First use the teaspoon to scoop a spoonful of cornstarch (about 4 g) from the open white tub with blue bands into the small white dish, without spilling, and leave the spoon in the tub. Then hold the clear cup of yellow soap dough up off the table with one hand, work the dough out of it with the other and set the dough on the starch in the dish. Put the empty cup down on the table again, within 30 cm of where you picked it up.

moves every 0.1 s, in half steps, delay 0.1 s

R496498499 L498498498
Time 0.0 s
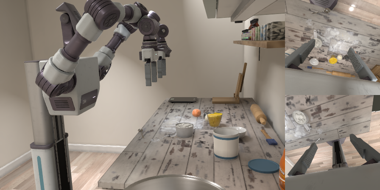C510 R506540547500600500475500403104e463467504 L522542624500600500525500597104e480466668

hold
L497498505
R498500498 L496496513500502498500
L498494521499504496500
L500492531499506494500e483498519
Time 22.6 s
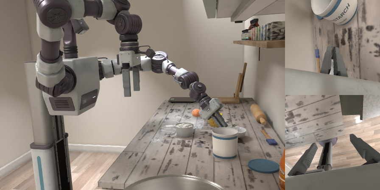C510 R487540495500600500475500403104e429465472 L588598552544565439446574540008e519523640

L496478503460496495500
L495476507461500497500
L494474513459504499500
L493476518459508499500
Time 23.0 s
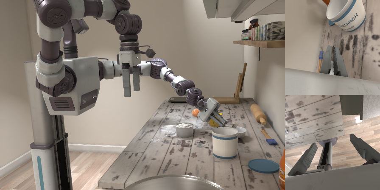C510 R487540495500600500475500403104e429465472 L588593552548542423448584514008e516536653

L492476522459508499500
L490476522459508499500
L490474522459508499500
L492474522460508501500
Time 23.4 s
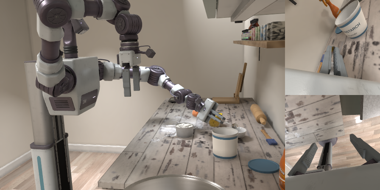C510 R487540495500600500475500403104e429465472 L587589556544522413448585495008e514544658

L492474524460508501500
L490476522462506501500
L493486516473504499500
L495492505
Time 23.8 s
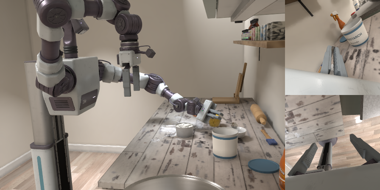C510 R487540495500600500475500403104e429465472 L586584561540497408446580475008e510556660

hold
hold
hold
hold
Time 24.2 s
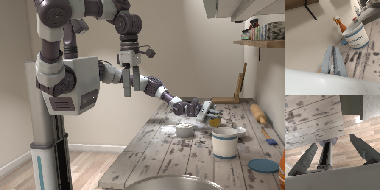C510 R487540495500600500475500403104e429465472 L585583561539492408447579471008e509559659

L498498498
hold
hold
L496496499
hold
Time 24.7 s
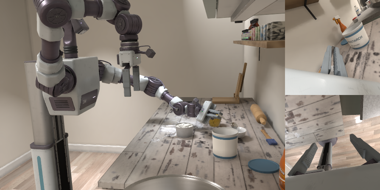C510 R487540495500600500475500403104e429465472 L586583561539492408447579471008e509559659

hold
L497464494
L497430486
L498412476
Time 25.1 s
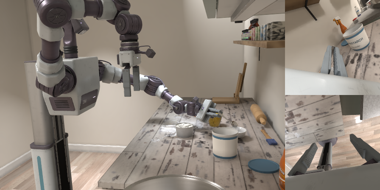C510 R487540495500600500475500403104e429465472 L586576559539492408447579471008e510555660

L496418468501500504500
L498420458499494518500
L502426447500486535500
L502434435501482547500
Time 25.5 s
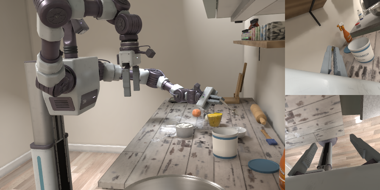C510 R487540495500600500475500403104e429465472 L586563553542495409441574469008e512547661

L501442427501482549500
L498452415499482549500
L499468409501482549500e525446414
L498482413501480551500
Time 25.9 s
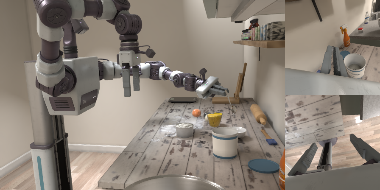C510 R487540495500600500475500403104e429465472 L587552534552514416422547459008e517533649

L498492423499480551500
L497504429499480549500
L497510429499480549500
L496512425501480549500
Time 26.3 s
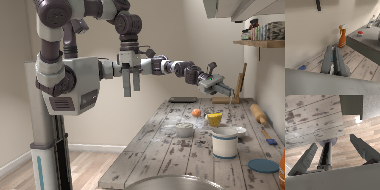C510 R487540495500600500475500403104e429465472 L587552518555532423417518448008e519526631

L494516426501482547500
L493512452500488531500
Re501498504 L495504483
hold
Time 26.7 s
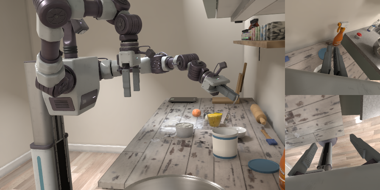C510 R486540494500600500475500403104e429465472 L587555507553544428420500440008e518523615

hold
hold
hold
hold
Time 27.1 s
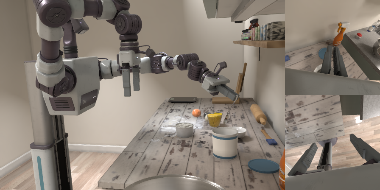C510 R487540495500600500475500403104e429465472 L587554508553544428420500441008e518523615

hold
hold
L497498505
hold
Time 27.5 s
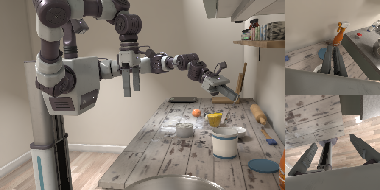C510 R486540495500600500475500403104e429465472 L587555508553544428420500441008e518523615

hold
hold
L504522511495494497500
L510544519493486493500
